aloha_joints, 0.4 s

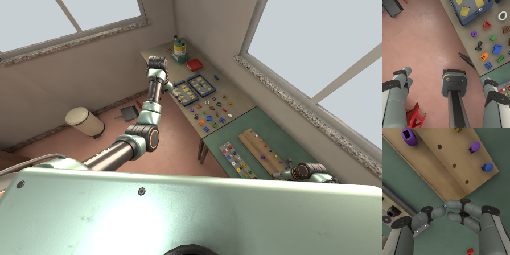R joints -34 51 91 50 -56 94, 234 -507 48, 0 0 -100, -5 -100 0, 0, tips 0 -9 129, 12 8 131, -12 8 130. L joints 38 -9 70 -7 -108 93, 598 164 262, 0 0 -100, 0 -100 0, 126, tips 0 75 145, 12 -74 147, -12 -74 147. Torso joints 890. Base. Camera 118 1 853, 47 3 -88, 5 -100 0
[0.660, -0.158, 1.220, -0.131, -1.884, 1.628, 1.00, 0.000, 0.075, 0.145, 0.012, -0.074, 0.147, -0.012, -0.074, 0.147, -0.598, 0.883, 1.584, 0.870, -0.980, 1.637, 0.00, 0.000, -0.009, 0.129, 0.012, 0.008, 0.131, -0.012, 0.008, 0.130, 0.890, 0.000, 0.000, 0.000]

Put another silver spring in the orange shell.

[0.662, -0.159, 1.217, -0.132, -1.883, 1.629, 1.00, 0.000, 0.075, 0.145, 0.012, -0.074, 0.147, -0.012, -0.074, 0.147, -0.755, 0.774, 1.811, 0.651, -0.997, 1.821, 0.00, 0.000, -0.009, 0.129, 0.012, 0.008, 0.131, -0.012, 0.008, 0.130, 0.890, 0.000, 0.000, 0.000]
